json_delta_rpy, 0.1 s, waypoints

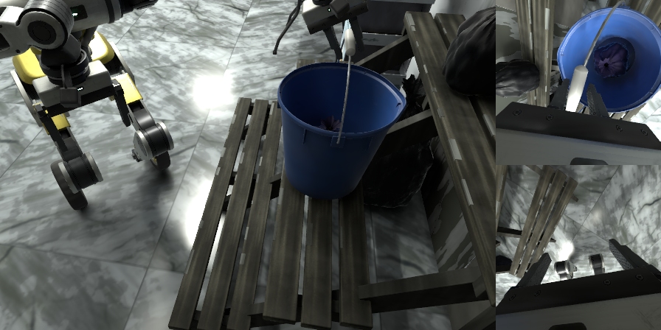R 463 -62 511, 0 0 -100, 0 -100 0, 110. L 613 441 586, 27 39 -88, -62 -62 -47, 34. Camera 1031 -109 942, -56 39 -73, 58 82 0

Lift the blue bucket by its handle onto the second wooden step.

{"right": {"position": {"x": -0.4, "y": 0.1, "z": 0.5}}, "left": {"position": {"x": -36.3, "y": -35.2, "z": -11.5}, "rotation": {"roll": -0.4, "pitch": 0.1, "yaw": 0.1}, "grip": 0.39}}
